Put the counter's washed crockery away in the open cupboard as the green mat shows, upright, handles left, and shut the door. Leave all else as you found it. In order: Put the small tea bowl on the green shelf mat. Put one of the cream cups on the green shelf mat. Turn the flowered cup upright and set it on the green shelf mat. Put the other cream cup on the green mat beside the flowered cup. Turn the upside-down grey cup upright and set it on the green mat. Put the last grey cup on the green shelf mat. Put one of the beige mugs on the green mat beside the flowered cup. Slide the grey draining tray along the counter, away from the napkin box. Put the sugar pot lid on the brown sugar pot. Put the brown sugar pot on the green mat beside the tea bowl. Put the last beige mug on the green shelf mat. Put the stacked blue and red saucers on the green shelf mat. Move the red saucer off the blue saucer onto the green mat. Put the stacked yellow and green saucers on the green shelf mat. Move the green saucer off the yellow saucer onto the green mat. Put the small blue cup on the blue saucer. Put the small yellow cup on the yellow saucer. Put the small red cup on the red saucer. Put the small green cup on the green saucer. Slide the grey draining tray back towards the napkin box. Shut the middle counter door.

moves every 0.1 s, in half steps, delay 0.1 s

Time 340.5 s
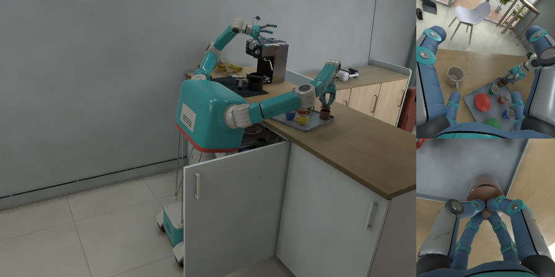C526 R668673720501600501598499518008t500490623i511500623m500512623r489500623e622644667 L597598801597524491521405476120t500567623i566500623m500434623r433500623e513632851

R497500500
R499496501500500500500
hold
R499496499
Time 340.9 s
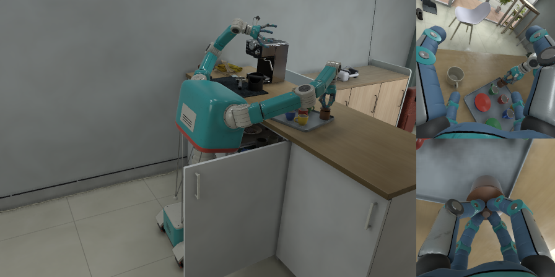C526 R668675720500600500598500518008t500490623i511500623m500512623r489500623e622644668 L597598801597524491521405476120t500567623i566500623m500434623r433500623e513632851

hold
R499500499
R499502499
R499504499
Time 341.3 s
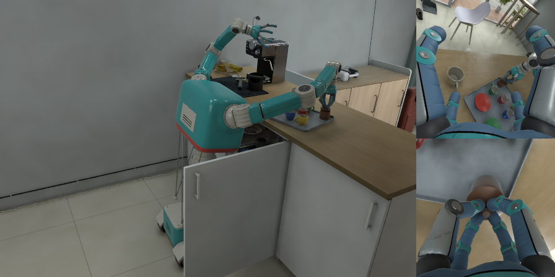C526 R668675720500600500598500518008t500490623i511500623m500512623r489500623e622645668 L597598801597524491521405476120t500567623i566500623m500434623r433500623e513632851

R499504499
R499504499
R499502499
R497504500
